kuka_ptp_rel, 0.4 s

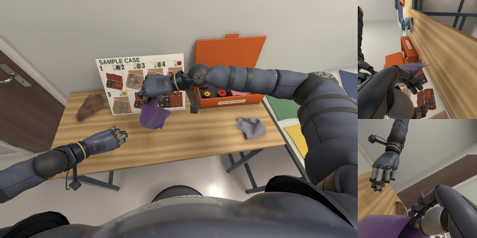R joints 72 37 -86 108 102 -22 -53, 478 67 1112, 31 50 -81, -19 87 46, 0, tips 15 39 125, 25 49 125, 6 49 126, -10 43 56, -22 42 51. L joints -2 79 -40 134 19 -14 -26, 399 212 1003, 76 -2 -65, 3 100 0, 28, tips 15 -25 124, 24 -68 125, 6 -68 125, -10 -40 66, -21 -39 60. Torso joints 829. Base. Head -8 58. Camera 119 -10 1526, 52 -7 -85, -14 -99 0

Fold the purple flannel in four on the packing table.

R: PTP_REL {A1 10.61, A2 -0.30, A3 -6.37, A4 4.56, A5 -22.83, A6 0.59, A7 24.76}
L: PTP_REL {A1 -22.97, A2 -14.40, A3 16.63, A4 2.23, A5 -28.18, A6 1.14, A7 3.06}
L: GRIP(28.6)
